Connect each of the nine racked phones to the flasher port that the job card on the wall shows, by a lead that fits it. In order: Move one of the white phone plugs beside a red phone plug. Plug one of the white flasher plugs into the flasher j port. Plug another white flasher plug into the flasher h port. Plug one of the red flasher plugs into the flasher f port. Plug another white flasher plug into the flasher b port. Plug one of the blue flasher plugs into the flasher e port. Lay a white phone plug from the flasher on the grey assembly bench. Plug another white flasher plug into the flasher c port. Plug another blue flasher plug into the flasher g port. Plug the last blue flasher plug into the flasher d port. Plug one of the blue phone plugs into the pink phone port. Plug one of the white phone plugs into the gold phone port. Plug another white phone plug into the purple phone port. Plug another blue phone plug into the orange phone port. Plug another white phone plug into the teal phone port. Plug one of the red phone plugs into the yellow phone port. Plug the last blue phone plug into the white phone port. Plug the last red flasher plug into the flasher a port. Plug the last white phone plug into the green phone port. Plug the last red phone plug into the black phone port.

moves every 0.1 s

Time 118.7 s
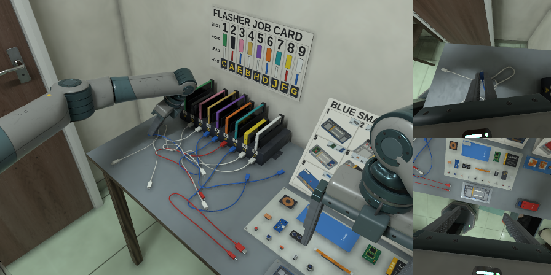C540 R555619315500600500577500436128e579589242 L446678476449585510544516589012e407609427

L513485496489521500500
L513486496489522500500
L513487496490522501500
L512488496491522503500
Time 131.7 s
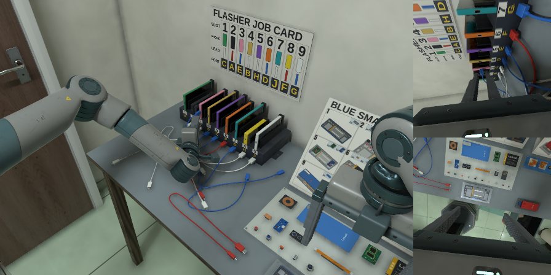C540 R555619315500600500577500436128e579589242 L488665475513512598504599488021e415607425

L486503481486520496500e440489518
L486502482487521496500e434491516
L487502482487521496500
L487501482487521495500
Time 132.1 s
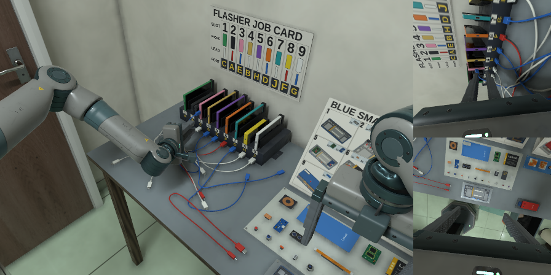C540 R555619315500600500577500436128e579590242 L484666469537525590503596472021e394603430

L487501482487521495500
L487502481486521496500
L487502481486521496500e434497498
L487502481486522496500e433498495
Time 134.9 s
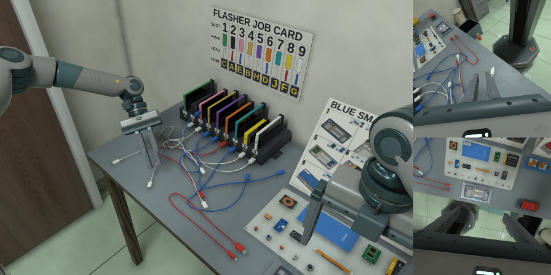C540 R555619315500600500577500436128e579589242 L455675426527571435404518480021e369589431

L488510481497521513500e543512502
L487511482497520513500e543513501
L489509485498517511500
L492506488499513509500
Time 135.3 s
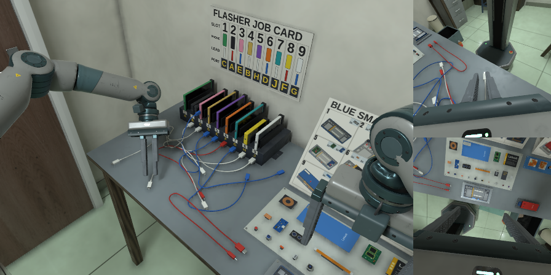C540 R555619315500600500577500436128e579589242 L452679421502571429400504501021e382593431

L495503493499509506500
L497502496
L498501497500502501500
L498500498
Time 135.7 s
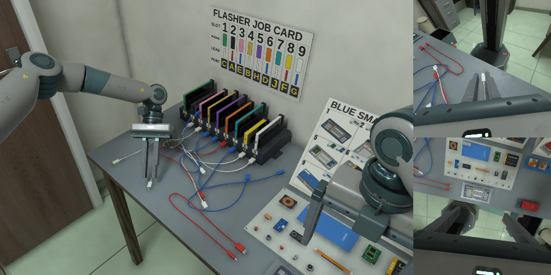C540 R555619315500600500577500436128e579589242 L451680419495570429400500507021e387593431

hold
hold
hold
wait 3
L499504498
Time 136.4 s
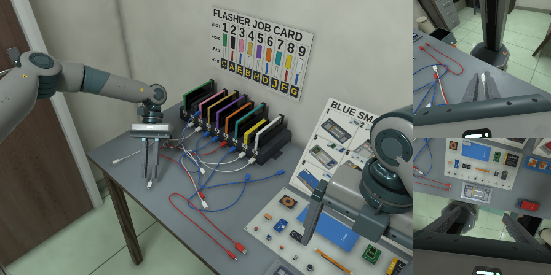C540 R555619315500600500577500436128e579589242 L451680419495571429400500507021e387593431

L499509497
L498514497500501500500
L498515497
L499513498
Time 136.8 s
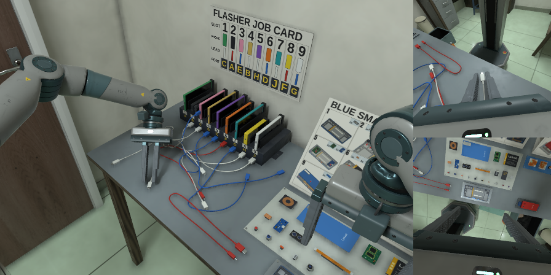C540 R555619315500600500577500436128e579589242 L451685418494570429400500508021e388595431

L499509499
L499505499
hold
hold
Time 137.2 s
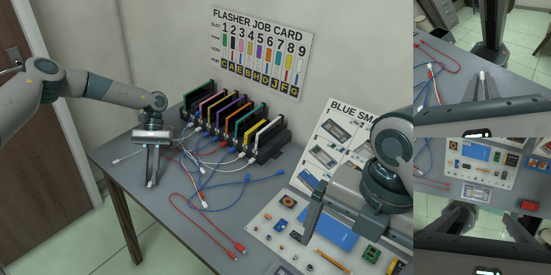C540 R555619315500600500577500436128e579589242 L451686418494570429400500508021e388597431

L499501499501500500479
hold
hold
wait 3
L500494500499496497500
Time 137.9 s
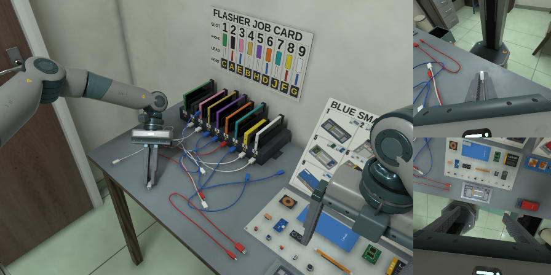C540 R555619315500600500577500436128e579589242 L451686418494571430400500508012e388597431

L501488501498491494500
L502483504497486490500
L504483506498483487500
L505485508498481486500
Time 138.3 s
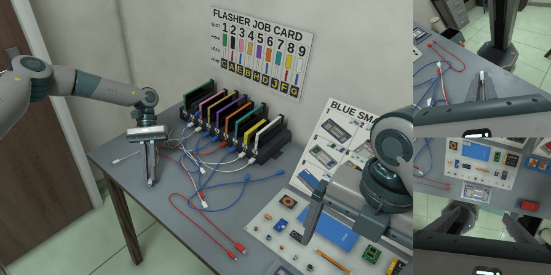C540 R555619315500600500577500436128e579589242 L451682420510569428401509495012e378596431

L507487509498480486500
L507487509499479486500
L507487509500480486500
L506487509501480486500
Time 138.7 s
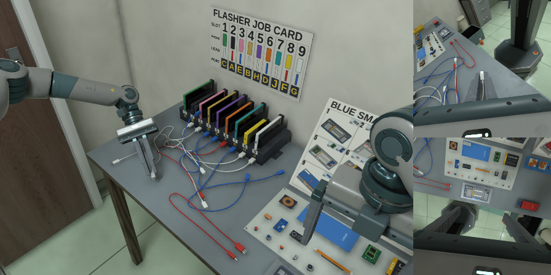C540 R555619315500600500577500436128e579589242 L454678423537565433407525472012e362597430

L506486509502480485500
L506487509503480486500
L507487510504480486500
L508489511505480487500e464504488
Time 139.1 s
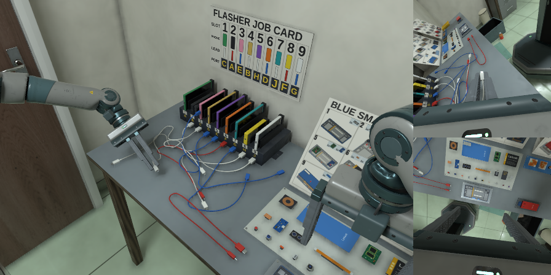C540 R555619315500600500577500436128e579589242 L456674426561558447421540453012e346599426

L509489512506480487500e467503488
L510490513507480488500
L510492514508479489500
L511493516509479490500
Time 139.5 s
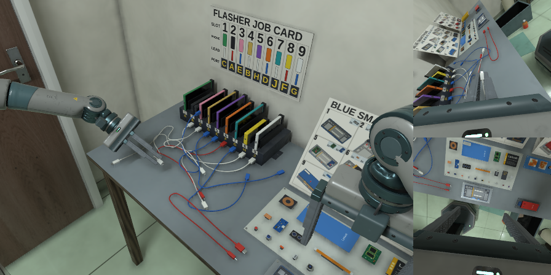C540 R555619315500600500577500436128e579590243 L460671431579552468440554441012e335600422

L512494517510479491500
L513495517511480491500
L513495518511480491500
L513496518511480491500
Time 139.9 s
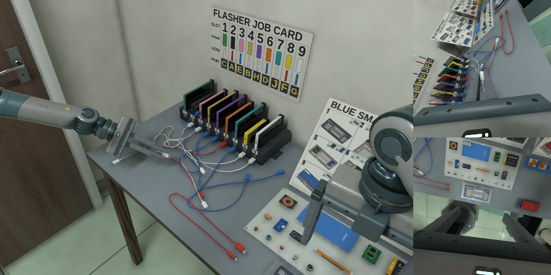C540 R555619315500600500577500436128e579590243 L464670437589545494462567436012e330602419

L513495518511479492500
L513495518511479493500
L514495518511479494500
L514495519512479495500
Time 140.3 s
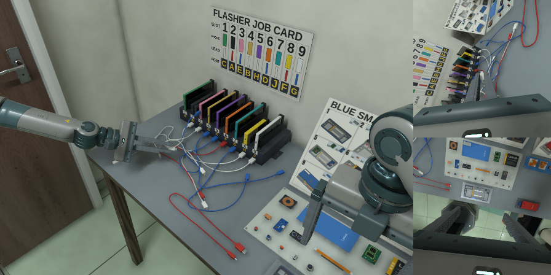C540 R555619315500600500577500436128e579590243 L469669443591537521483577439012e331608419

L514495519513479497500
L514495519513479498500
L514496518513479499500
L514496518512478499500
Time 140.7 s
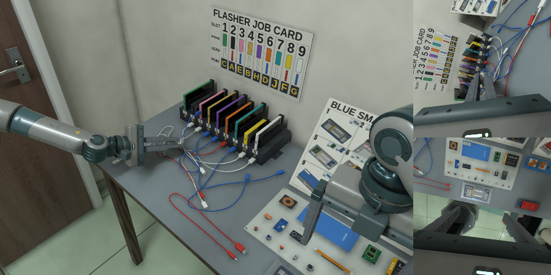C540 R555619315500600500577500436128e579590243 L474667450584529547499586448012e340613422

L514495519512478500500e548517512
L514495519512478501500e552518511
L514495519512478502500e556519509
L514496519512478502500e558519507
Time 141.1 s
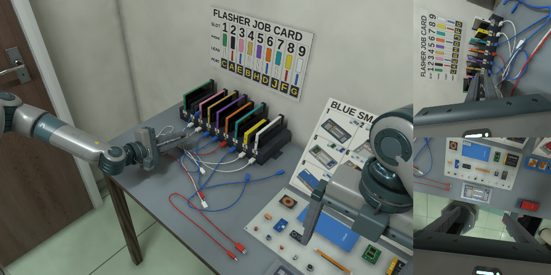C540 R555619315500600500577500436128e579590243 L478666456571523567508591460012e356618426

L514495519512478503500
L515495520511478504500
L515495520510478506500
L515495520510478506500
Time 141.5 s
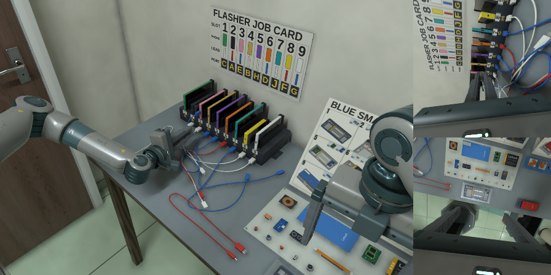C540 R555619315500600500577500436128e579589242 L484665464548514586513596477012e375624427

L515495520510478507500e564512494
L515495520509478507500e565510491
L515495520509478507500
L515497520508478507500
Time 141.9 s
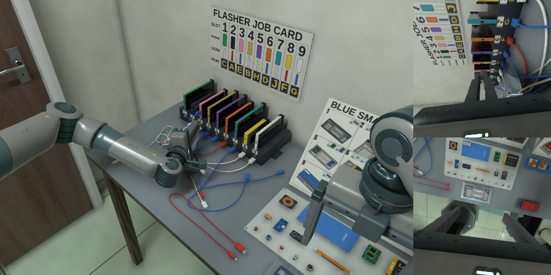C540 R555619315500600500577500436128e579590242 L489664470527508596509599489012e396628425

L515500519508478507500
L513502515506481507500
L510503511504486506500
L506501507502492504500
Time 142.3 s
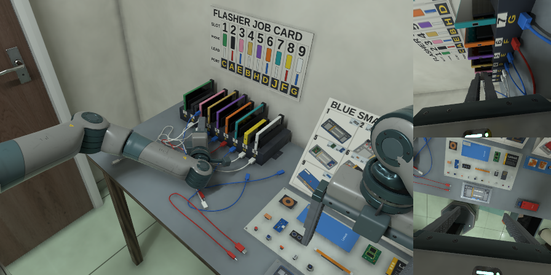C540 R555620315500600500577500436128e579589242 L494665476501500600501600500012e415632418

L502500504
L500500502
hold
hold
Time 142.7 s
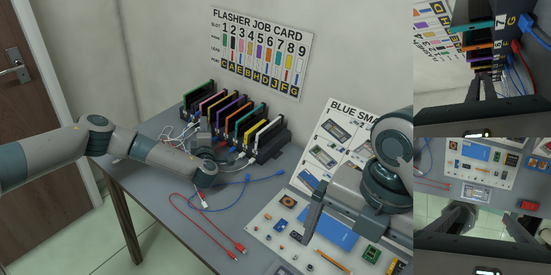C540 R555619315500600500577500436128e579589242 L495665477498499600500600501012e418633417

hold
hold
hold
hold
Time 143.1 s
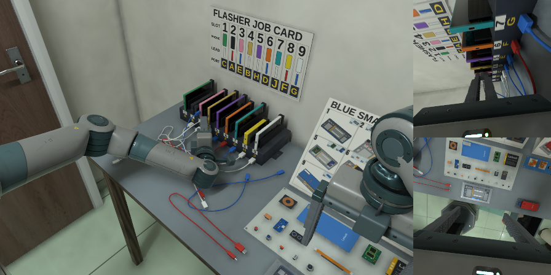C540 R555619315500600500577500436128e579590242 L495665477498499600500600501012e418633417

hold
hold
L500499501
L501499502500499500500
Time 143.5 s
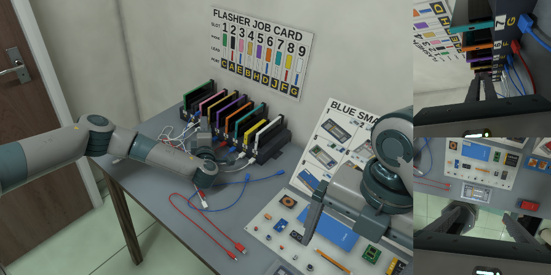C540 R555619315500600500577500436128e579590242 L495665477498499600500600501012e418633417

L503499504499499499500
L505499505
L507499506
L507499507500500500500
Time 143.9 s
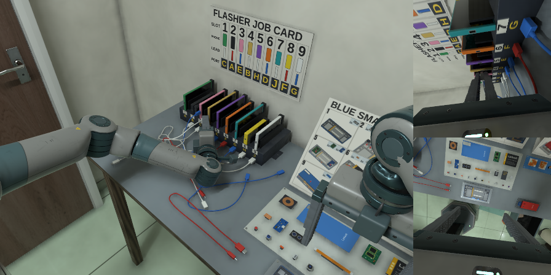C540 R555619315500600500577500436128e579590242 L497665479497500600500600500012e420633416

L507498508
L507498508
L506499507
L505499506
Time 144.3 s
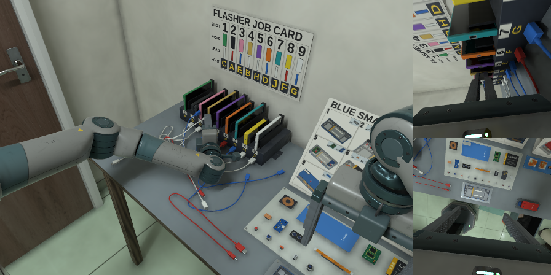C540 R555619314500600500577500436128e579590242 L499665481496500600500600500012e422633415

L504499505
hold
L502499503
L500499501
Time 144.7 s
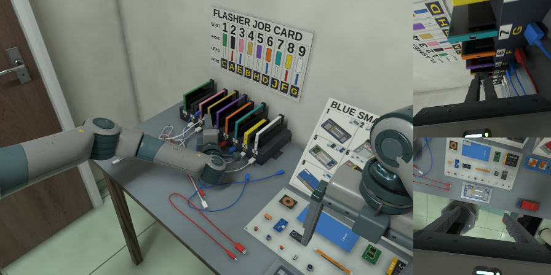C540 R555619314500600500577500436128e579590243 L499665481495500600500600500012e423633414

L499499500e497496503
L497499498
hold
hold
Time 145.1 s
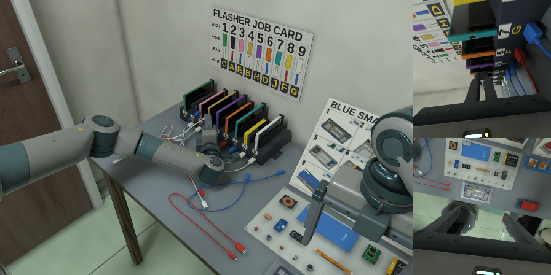C540 R555620315500600500577500436128e579590242 L499665481497500600500600500012e422632416

hold
L498499498500500500514
L498499498500500500509
hold
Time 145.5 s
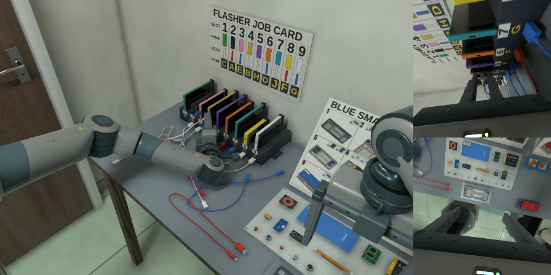C540 R555619315500600500577500436128e579589242 L499665481497500600500600500026e421632416

hold
L499499499
L499498494499500499500
L499497487499502498500
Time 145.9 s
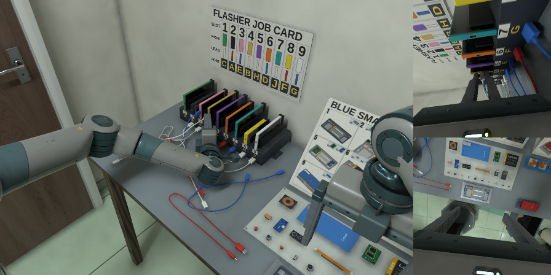C540 R555619315500600500577500436128e579589242 L499665479497501600500600499021e421632416

L499497478497504497500
L498497473495507497500
L498498475491510496500
L497500479488513495500
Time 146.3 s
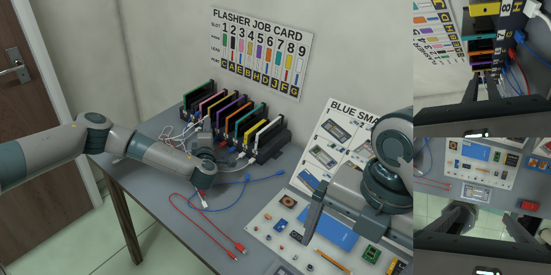C540 R555619315500600500577500436128e579589242 L499665471506508599504600492021e416632418

L497501484486515495500
L497502486485517495500e460487517
L497502488485517495500
L497502488485517494500
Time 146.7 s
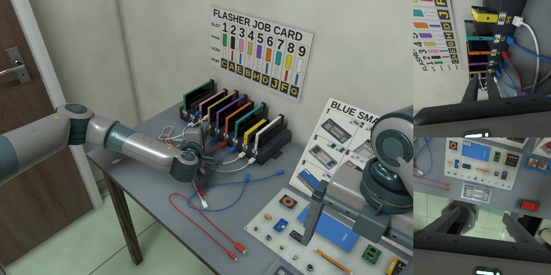C540 R555619315500600500577500436128e579590242 L498666466526524594506596474021e403628424

L497503488484517494500
L498502488484517494500
L498502488484518495500
L498502487484518495500
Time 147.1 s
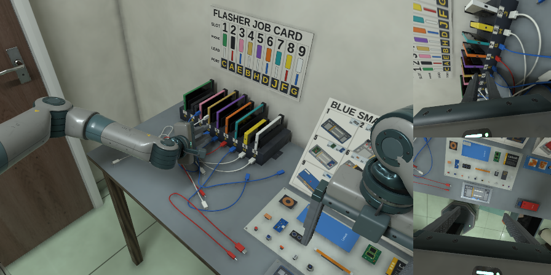C540 R555619315500600500577500436128e579590242 L498667462545538581505589455021e388624427

L497502488484518496500
L497503487484517497500e463481505
L497503488484517500500
L498503487485517502500
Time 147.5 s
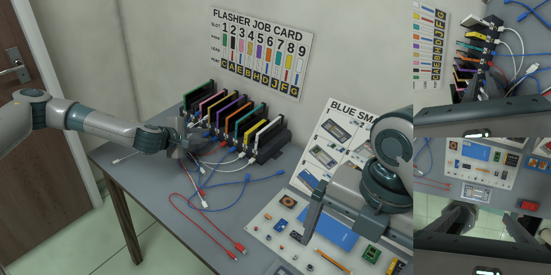C540 R555619315500600500577500436128e579590242 L497668458560550562497579439021e375618429

L498502488485518504500
L497502488485518505500
L497502488485518507500
L497502487485518507500
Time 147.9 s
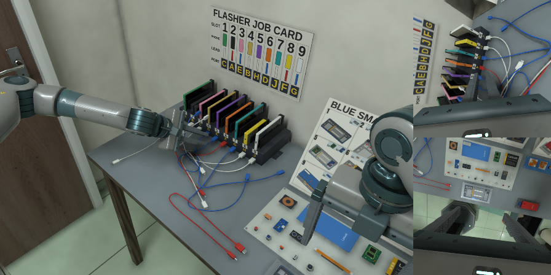C540 R555619315500600500577500436128e579590242 L496669455567561542481569430021e368609430

L498501487486517508500
L498501488486516507500
Re500501503 L498501489487516507500e511474502
Re500501503 L498501489487516507500e511488501
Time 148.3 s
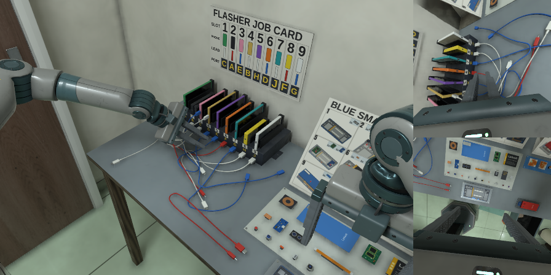C540 R555619315500600500577500436128e579590243 L496670451567572518462555426021e369597431

L498502488487516508500e513499501
L498503486486517508500
L498505484486518509500
L498505484487518510500
